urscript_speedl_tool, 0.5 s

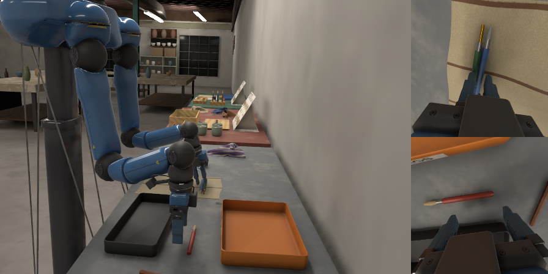R -56 485 925, 0 100 0, -5 0 -100, 94. L 1 515 1425, 26 97 -1, -96 26 6, 22. Base. Camera 1342, 1 22 98, 100 -4 0

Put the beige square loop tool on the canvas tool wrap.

speedl(in_tool([0.000, 0.000, 0.000, 0.00, 0.00, 0.00]), a=5) # right
rq_move(0) # right
speedl(in_tool([0.024, -0.042, -0.071, 0.00, -0.02, -0.24]), a=5) # left
rq_move(195) # left
set_base([0.000, 0.000, 0.000])
